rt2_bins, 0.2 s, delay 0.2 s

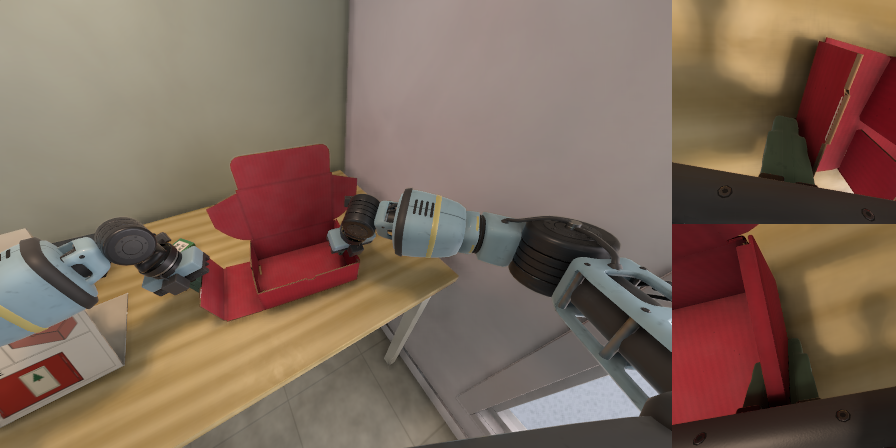R 614 -72 23, 37 12 -92, 27 -96 -2, 10. L 510 266 35, 8 -30 -95, 25 -92 31, 0. Base. Camera 192 -8 518, 73 -7 -68, -10 -100 0

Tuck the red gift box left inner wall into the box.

0 128 128 128 128 128 128 235 131 119 143 120 126 127 255 128 128 128
